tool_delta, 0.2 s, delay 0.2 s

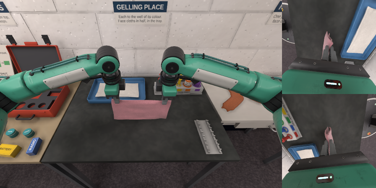R 104 420 386, 0 100 6, 0 6 -100, 5. L -108 420 393, 1 100 7, -1 -7 100, 5. Base. Head 0 44. Camera 1386, 0 70 72, 100 0 0

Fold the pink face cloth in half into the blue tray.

R419442480513500500499 L582557480486500500499 B500500500 E500500
